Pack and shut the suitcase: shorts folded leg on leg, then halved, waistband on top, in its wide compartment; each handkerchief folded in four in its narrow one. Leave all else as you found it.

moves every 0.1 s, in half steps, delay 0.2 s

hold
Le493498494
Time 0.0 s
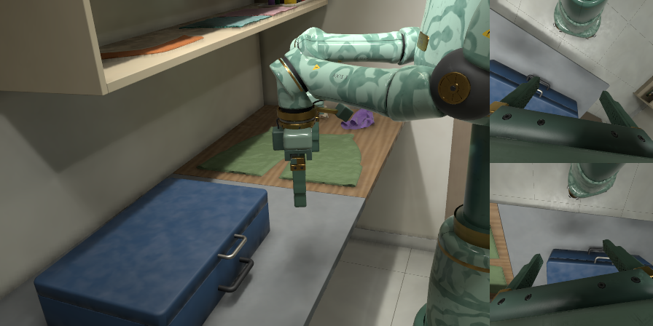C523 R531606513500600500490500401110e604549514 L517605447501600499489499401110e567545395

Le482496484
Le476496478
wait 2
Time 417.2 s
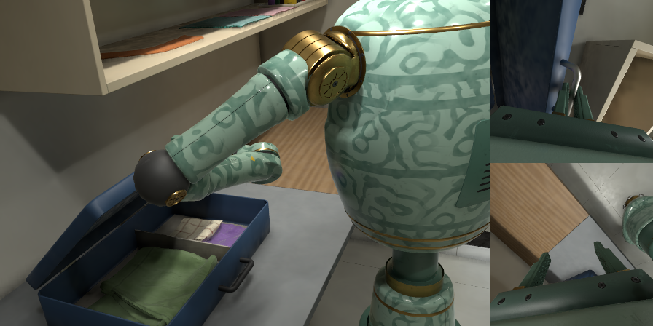C523 R585611589476593529550537422080e671553576 L452598500409487540512401494010e460583423

L527520487499502494500
L518510491
hold
hold
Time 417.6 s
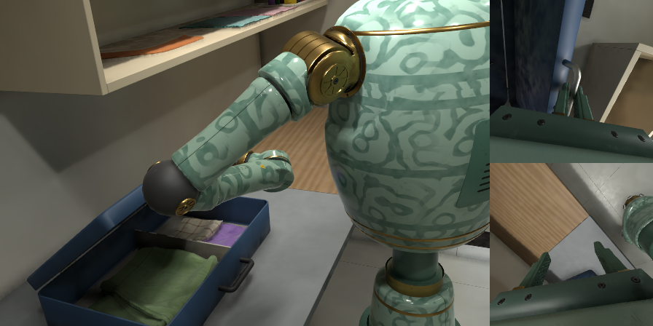C523 R585611589476593529550537422080e671553576 L456602498409490540509400496010e462586422

hold
L510506498
L516516497503500496500
L520526495501500493500
L522528494498502492500
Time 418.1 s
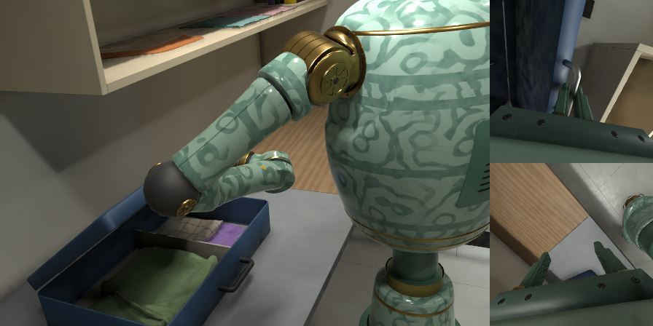C523 R585611588476593529550537422080e671553576 L457604498409490540509400496010e463588422

L525534492498502492500
L525538492498502490500e512516501
L527542492499502489500e512516501
L527544492499502489500
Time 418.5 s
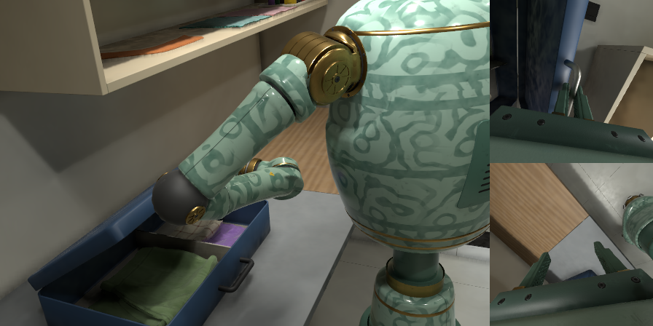C523 R585611588476593529550537422080e671553576 L461609496408495540505400498010e466592422

L525546492497502488500
L523548493497502488500
L523548493498502487500
L522550494498502486500
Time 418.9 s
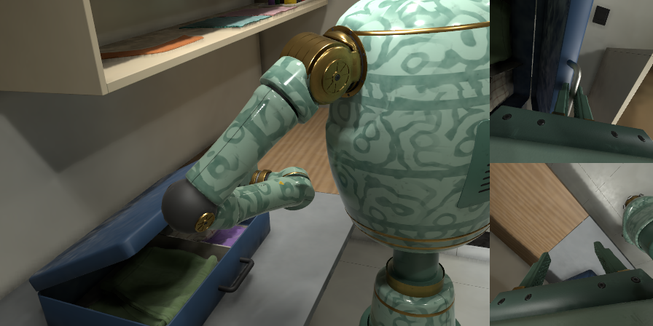C523 R585611588476593529550537422080e671553576 L466620494408503540497400502010e470596421

L520550495496502486500
L520550495496502486500
L518548496498500486500e507512506
L516548497498500486500
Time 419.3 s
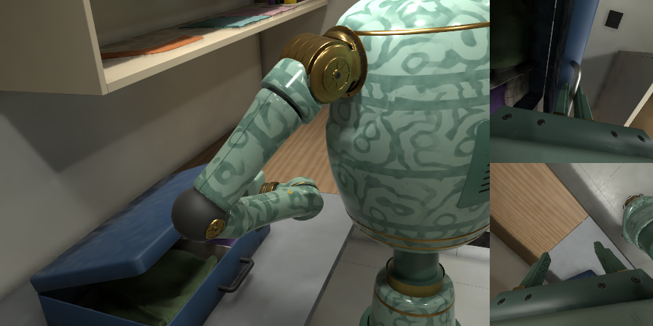C523 R585611588476593529550537422080e671553576 L470629492409511540490401505010e473599421

L514546498498502486500
L513546498498502486500
L513544498498502486500
L511542499497500488500
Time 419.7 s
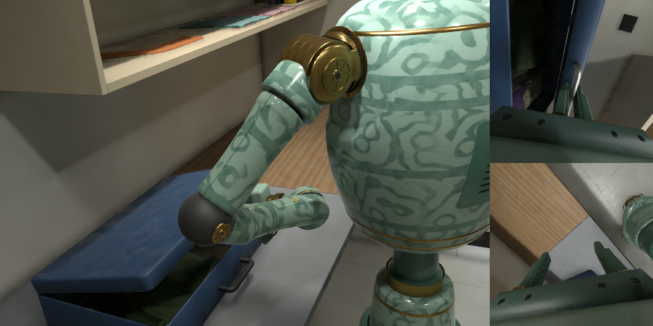C523 R585611588476593529550537422080e671553576 L473639491410520539481402508010e475601422

L509538500497500488500
L507534501498500487500
L507530501499502489500
L505526502500502491500
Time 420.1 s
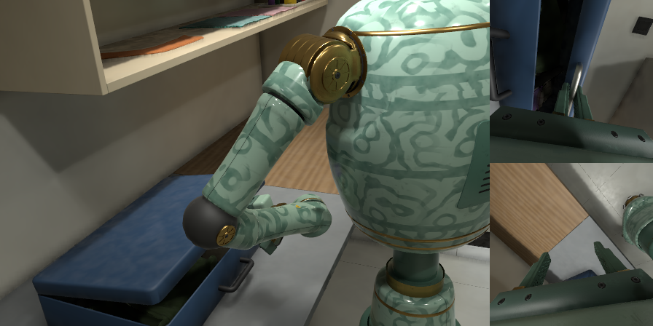C523 R585611588476593529550537422080e671553576 L475648490412529538474404512010e476603422

L504520503498500492500
L504514503499500494500
L502508504
hold
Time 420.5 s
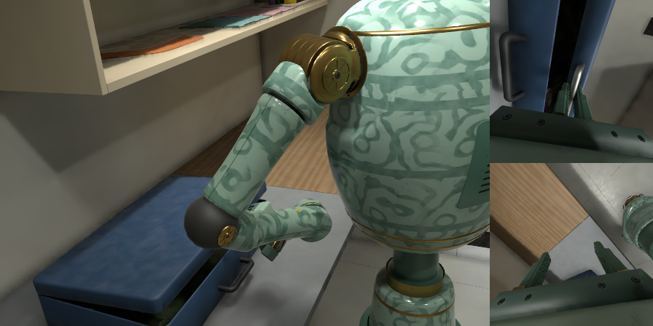C523 R585611588476593529550537422080e671553576 L475653489414534537469406514010e477604423

hold
hold
L502502504
L503506501503500496500e494498507
L503510501
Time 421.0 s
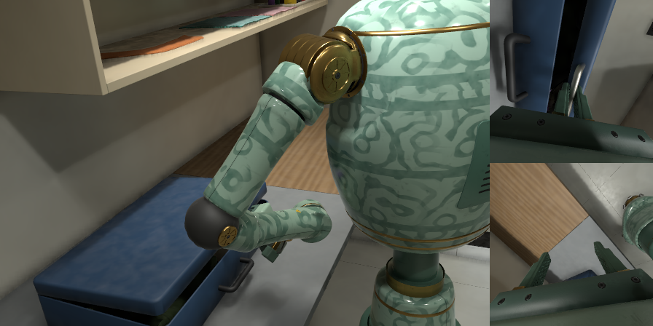C523 R585611588476593529550537422080e671553576 L476654489414534537469406514010e477604423

L503510501
L503512501
L503512501
L503512501501500497500
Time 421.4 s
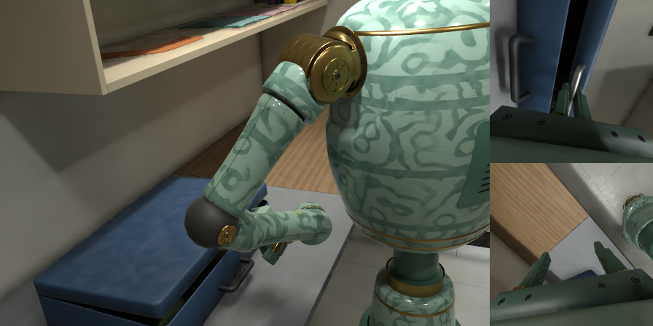C523 R585611588476593529550537422080e671553576 L476656489414535537468406514010e477604424

L503510501
L503510501
L501508502501502497500
L501508502
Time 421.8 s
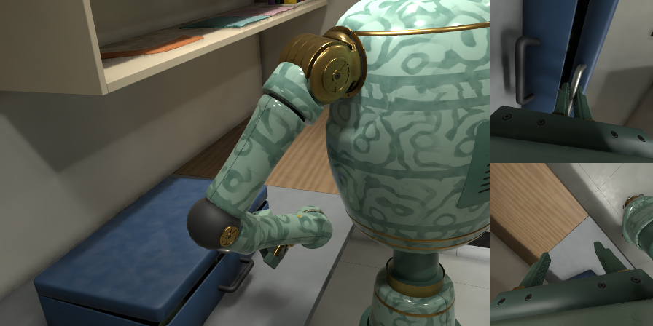C523 R585611588476593529550537422080e671553576 L476658489414536537468407514010e477605424

L500508500
L500506500
L500506500
L500506500
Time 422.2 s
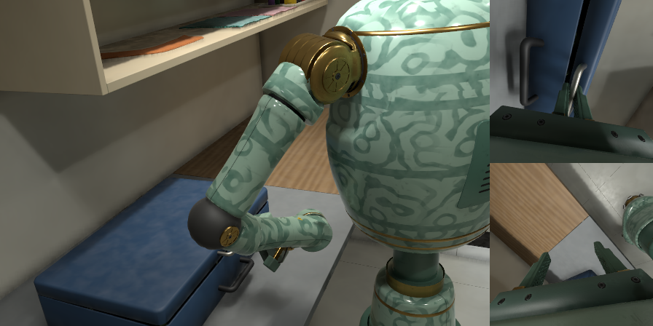C523 R585611588476593529550537422080e671553576 L476660489415536538467407515010e478605425

L500504500
L501504502
L501504502501500497497
L501504502
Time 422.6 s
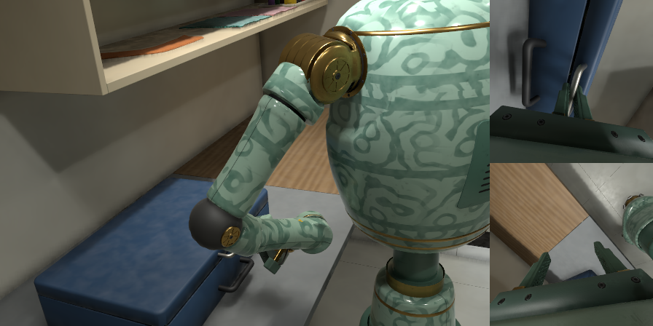C523 R585611588476593529550537422080e671553576 L476661489415536538467407515010e478606425

L500504500
hold
L500502500
L500502500502500499497
L500502500502500499497
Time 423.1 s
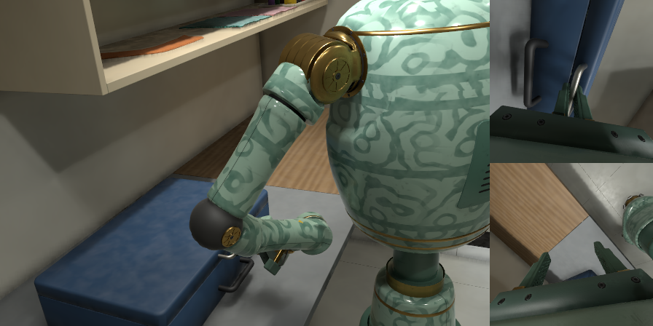C523 R585611588476593529550537422080e671553576 L476662489415536538467407515010e478606425

hold
L500502500502500499510
hold
L498500501
L500498500
L500496500
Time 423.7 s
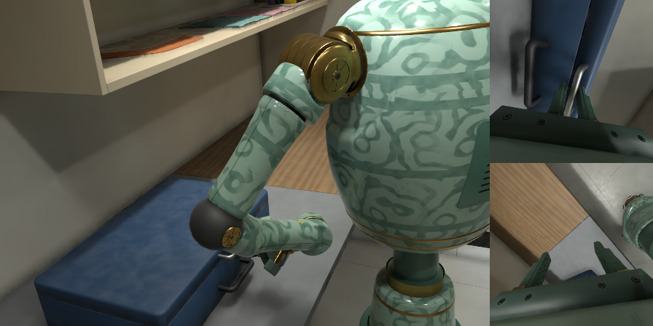C523 R585611588476593529550537422080e671553576 L476662489415536538467407514020e478606425

L504496498
L509496496
L518492491
L525488488
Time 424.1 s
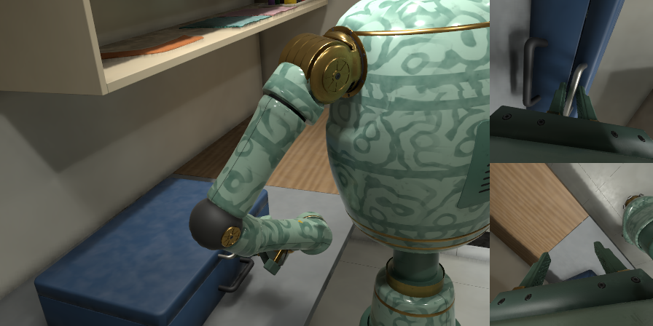C523 R585611588476593529550537422080e671553576 L477662489415536538467407514020e478606425

L528486489
L526488485
L520490477501500497500
L512492465499500494500
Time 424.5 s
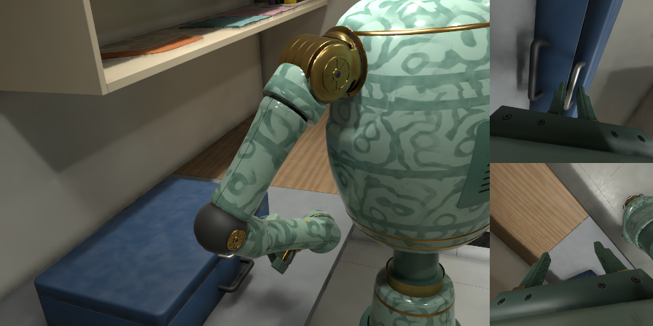C523 R585611588476593529550537422080e671553576 L482659487415536538466407514020e481607422

L503490450497500493500e484474472
L497490437495500489540e475462465
L492488426494500487540e470448459
L487484417492500484540
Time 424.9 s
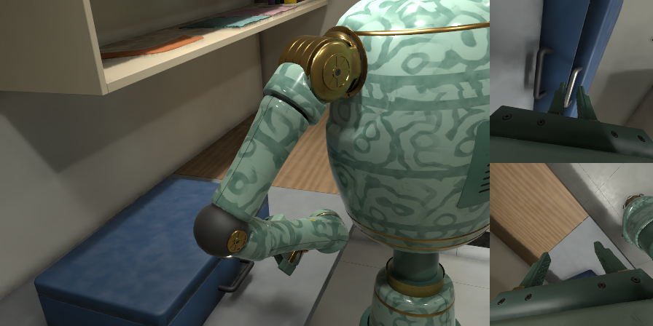C523 R585611588476593529550537422080e671553576 L484657476417542537461409516037e478602416

L484482410492500484520
L481484409494498483500
L482486411492498484500
L482486416492500484500
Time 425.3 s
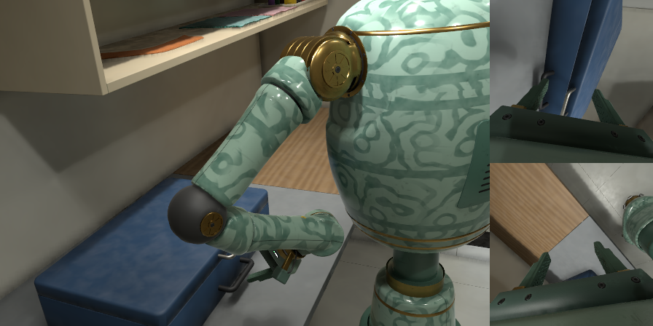C523 R585611588476593529550537422080e671553576 L481654460423553535452415521080e470585407

L484486424494500487500
L484488434495500489500
L488492452
L492492469498500496500
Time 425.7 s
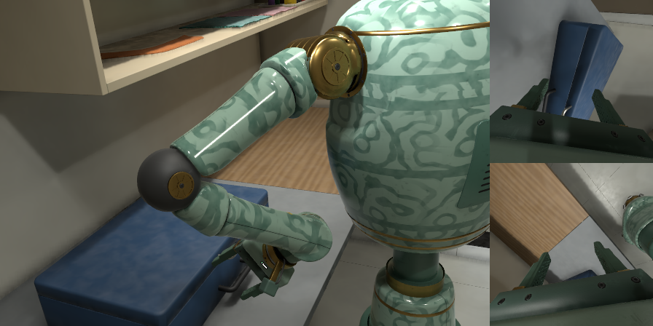C523 R585611588476593529550537422080e671553576 L477651443429562532442422524080e464569403

hold
L498498496
hold
hold
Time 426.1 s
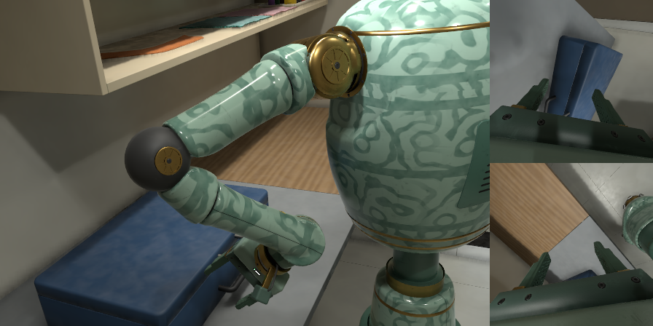C523 R585611588476593529550537422080e671553576 L475650437431565532440424525080e463565403

hold
hold
hold
hold
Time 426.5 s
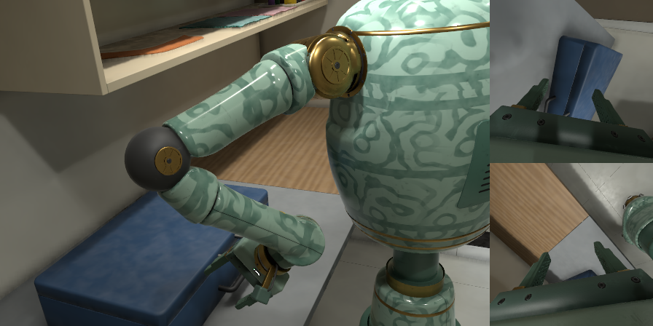C523 R585611588476593529550537422080e671553576 L475650437431565531440424525080e463565403

hold
hold
hold
hold
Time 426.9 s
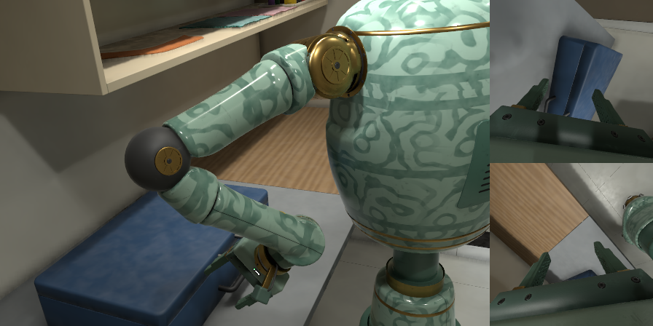C523 R585611588476593529550537422080e671553576 L475650437431565531440424525080e463565403

done
